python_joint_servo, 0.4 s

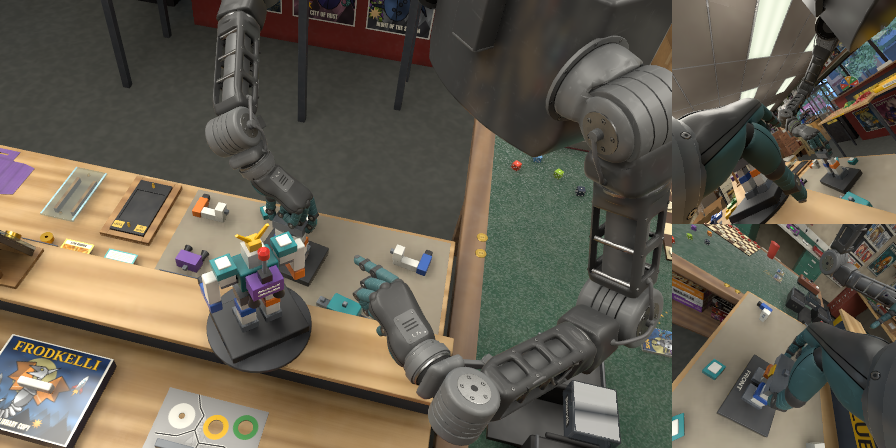R joints 66 46 -96 107 -75 61 100, 354 -100 116, 0 0 -100, -63 78 0, 41, tips 14 7 124, 16 81 125, 6 45 63, -10 43 56. L joints -12 19 14 113 109 -91 -75, 354 186 242, 6 -76 -64, -6 64 -76, 72, tips 15 12 123, 15 -106 124, 6 -43 75, -10 -40 67. Torso joints 498. Base. Camera 671 592 979, -34 -57 -75, -89 46 6
right.servo_j([1.158, 0.804, -1.684, 1.860, -1.314, 1.061, 1.751])
right.gripper.move(0.041)
right.move_thumb(0.014, 0.007, 0.124)
right.move_index(0.016, 0.081, 0.125)
right.move_middle(0.006, 0.045, 0.063)
right.move_ring(-0.010, 0.043, 0.056)
left.servo_j([-0.208, 0.332, 0.250, 1.980, 1.900, -1.588, -1.303])
left.gripper.move(0.072)
left.move_thumb(0.015, 0.012, 0.123)
left.move_index(0.015, -0.106, 0.124)
left.move_middle(0.006, -0.043, 0.075)
left.move_ring(-0.010, -0.040, 0.067)
torso.move(0.498)
base.move(0.000, 0.000, 0.000)

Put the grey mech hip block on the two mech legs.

right.servo_j([1.147, 0.797, -1.688, 1.848, -1.320, 1.053, 1.743])
right.gripper.move(0.026)
right.move_thumb(0.015, 0.026, 0.123)
right.move_index(0.016, 0.063, 0.123)
left.servo_j([-0.209, 0.332, 0.251, 1.981, 1.901, -1.588, -1.302])
left.move_index(0.016, -0.106, 0.124)
left.move_middle(0.006, -0.043, 0.074)
